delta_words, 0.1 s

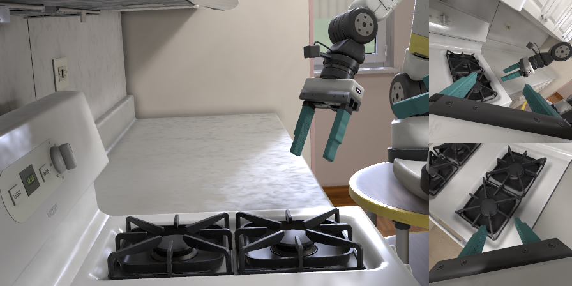R 176 250 1096, -37 85 -37, -70 0 71, 65. L 307 124 898, -66 35 66, 62 -24 75, 110. Camera 1307, -1 20 98, 100 5 0

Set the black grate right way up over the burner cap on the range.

R right 5 up 13 away 15 tipaway 0 open 15 L right 0 tipaway 0
